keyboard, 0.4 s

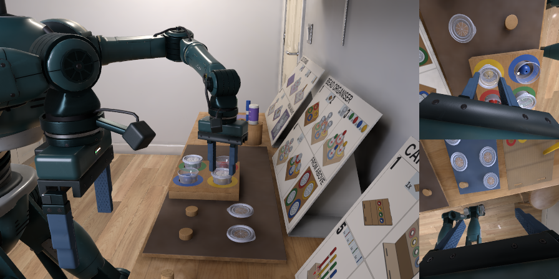R -156 261 407, 1 100 1, -7 1 -100, 110. L 30 363 828, -1 100 -1, -91 0 43, 42. Base. Camera 1240, 0 33 94, 100 0 0

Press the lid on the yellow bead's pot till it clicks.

L> f10
